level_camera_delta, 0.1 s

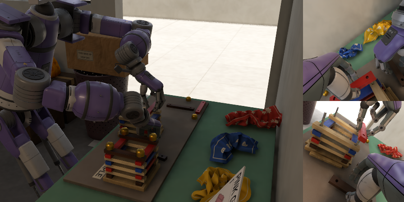R -12 587 973, 0 100 0, 55 0 83, 28, tips 14 25 124, 23 68 126, 6 68 126, -10 40 66. L 3 495 1099, 0 100 0, -93 0 36, 15, tips 15 -32 124, 24 -61 126, 6 -61 125, -11 -43 56. Base. Camera 634, 0 39 92, 100 -1 0

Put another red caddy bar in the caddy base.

R500500500500500500501t500500500i500500500m500500500r500500500 L500505500500500500486t502481493i498511496m499510496r500500500 B500500500
